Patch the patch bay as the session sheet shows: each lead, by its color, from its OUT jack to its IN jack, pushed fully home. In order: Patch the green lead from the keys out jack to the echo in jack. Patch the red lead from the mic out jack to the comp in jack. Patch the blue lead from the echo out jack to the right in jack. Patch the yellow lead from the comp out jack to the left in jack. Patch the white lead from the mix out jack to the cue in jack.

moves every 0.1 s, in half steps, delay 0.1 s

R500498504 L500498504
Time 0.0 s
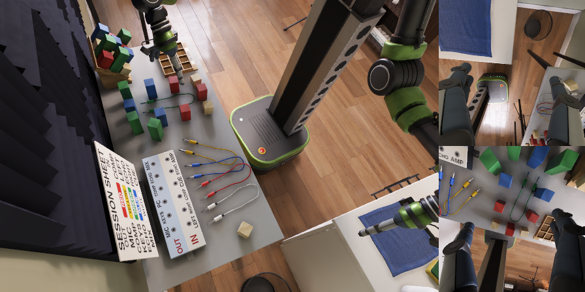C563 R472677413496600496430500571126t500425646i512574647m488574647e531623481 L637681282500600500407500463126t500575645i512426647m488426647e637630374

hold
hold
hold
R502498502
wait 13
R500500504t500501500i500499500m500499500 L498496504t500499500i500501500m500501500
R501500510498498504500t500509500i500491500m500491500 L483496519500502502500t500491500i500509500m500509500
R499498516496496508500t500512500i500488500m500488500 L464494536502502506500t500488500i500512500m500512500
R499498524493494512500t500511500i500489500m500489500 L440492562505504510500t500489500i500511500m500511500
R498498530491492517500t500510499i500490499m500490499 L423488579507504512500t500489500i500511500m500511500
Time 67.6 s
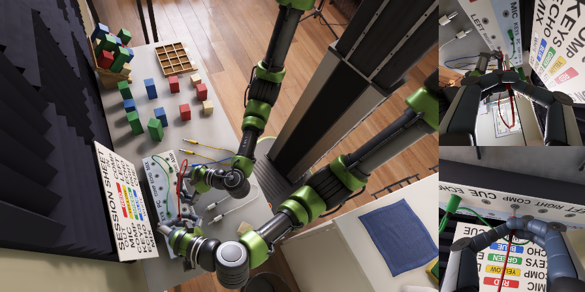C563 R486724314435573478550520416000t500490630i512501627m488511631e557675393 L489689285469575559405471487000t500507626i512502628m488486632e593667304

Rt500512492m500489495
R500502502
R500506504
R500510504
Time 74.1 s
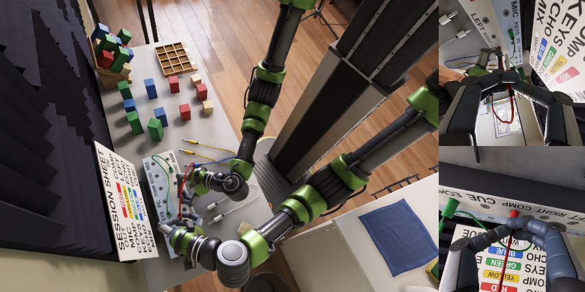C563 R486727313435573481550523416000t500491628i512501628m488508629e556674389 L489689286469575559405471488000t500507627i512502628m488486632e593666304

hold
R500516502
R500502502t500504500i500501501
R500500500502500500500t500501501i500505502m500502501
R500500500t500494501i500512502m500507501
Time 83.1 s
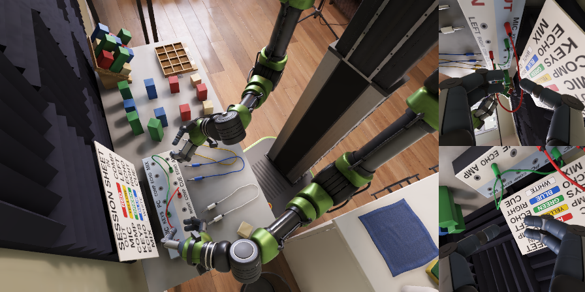C563 R481695343426561471508465407036t500473630i512526631m488526631e564679416 L491695282454571554412468465022t500520630i512481630m488481631e602672309

R496504534468528498500 L525482545465532510500
R498502534470528498500 L523488545465532510500
R498502532472526496500 L523496549463532510500
R498500532472526496500 L521500549462530508500
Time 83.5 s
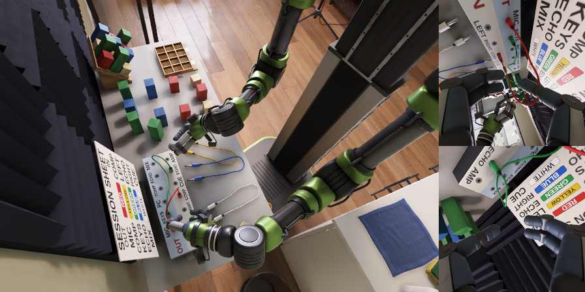C563 R480696348422557472493449415036t500473630i512526631m488526631e566679420 L495693289459579546410459489022t500520630i512481630m488481631e604673313

R500500530474526496500 L519506549462532508500
R500500530474526496500 L515510549464532508500
R500500528474524496500 L513514549465532510500
R500500528474524496500 L511518551465532510500
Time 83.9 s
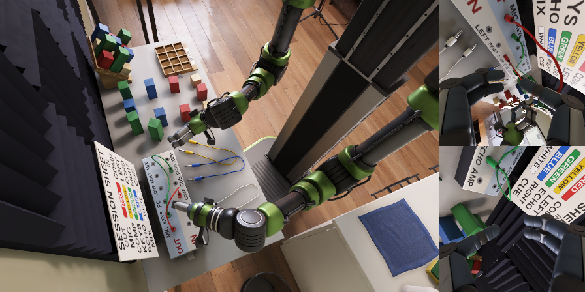C563 R480696353420555475480436426036t500473630i512526631m488526631e568679422 L497695297462586535412455515022t500520630i512481630m488481631e607675317

R502498528474524496500 L509520552465532510500
R502498528474526496500 L507524552464532508500
R502498528474526496500 L507528552464532508500
R502498528474526496500 L505530552464532508500
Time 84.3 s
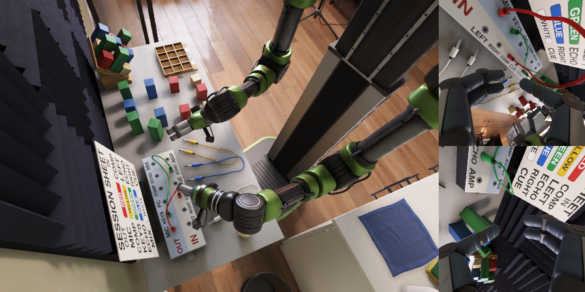C563 R480696358418553479468427440036t500473630i512526631m488526631e570679425 L499699305463590524420456540022t500520630i512481630m488481631e610676321

R502498528476526495500 L505532552465532510500
R504496526476526495500 L503532552465532510500
R504496526476526495500 L503534552465532510500
R504496526476524495500 L503536552464532508500
